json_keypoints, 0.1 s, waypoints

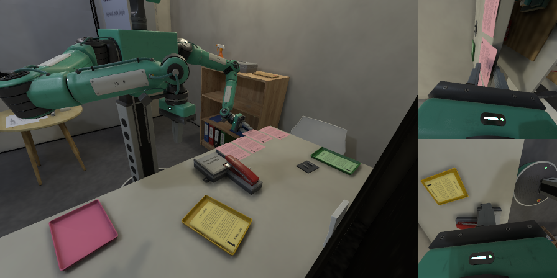R 601 -253 1071, -1 0 -100, -100 -1 1, 0. L 553 341 864, 96 -17 -22, -22 4 -98, 31. Base. Camera 1003 -591 1361, -55 68 -49, 76 65 4
{"right": {"points": [602.2, -252.8, 1190.9, 611.4, -253.0, 1070.9, 591.4, -253.1, 1071.0]}, "left": {"points": [437.5, 360.6, 890.0, 547.3, 341.7, 838.8, 558.4, 339.9, 888.5]}, "base": [0.0, 0.0, 0.000]}

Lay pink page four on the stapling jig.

{"right": {"points": [601.4, -252.7, 1190.7, 611.4, -253.6, 1070.7, 591.0, -253.5, 1070.7]}, "left": {"points": [437.0, 360.8, 888.6, 551.6, 341.2, 857.4, 555.2, 340.6, 877.0]}, "base": [0.0, -0.2, 0.000]}
